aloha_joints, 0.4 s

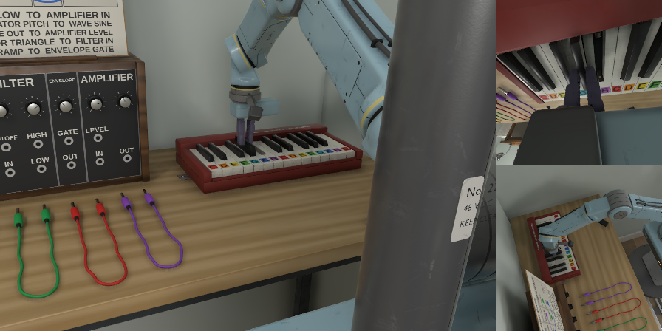R joints 5 55 -2 68 -16 67 -27, 703 -72 71, 0 0 -100, 2 -100 0, 9. Torso joints 495. Camera -220 361 415, 84 -41 -37, -42 -91 4
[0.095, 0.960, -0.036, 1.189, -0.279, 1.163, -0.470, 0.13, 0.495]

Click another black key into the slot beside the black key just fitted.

[0.096, 0.986, -0.034, 1.187, -0.270, 1.134, -0.461, 0.00, 0.495]
